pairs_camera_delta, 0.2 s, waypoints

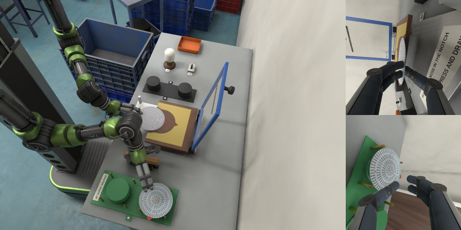R -92 257 812, 30 95 -6, 18 -12 -98, 16, tips 0 -17 145, 12 16 146, -12 16 146. L -157 2 1025, 95 28 14, -27 49 83, 0, tips 0 6 144, 12 -6 145, -12 -6 146. Base. Camera 1761, 3 -54 -84

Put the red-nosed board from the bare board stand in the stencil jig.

R: position x=+0 y=+0 z=+0 grip=+1 thumb thumb_x=+0 thumb_y=+0 thumb_z=+0 index index_x=+0 index_y=+0 index_z=+0 middle middle_x=+0 middle_y=+0 middle_z=+0 | L: position x=+1 y=+3 z=+3 rotation rx=+0.7 ry=-3.6 rz=+2.3 thumb thumb_x=+0 thumb_y=-24 thumb_z=-15 index index_x=+0 index_y=+23 index_z=-14 middle middle_x=+0 middle_y=+23 middle_z=-13 | base forward=+0 left=+0 turn_left=+0.0
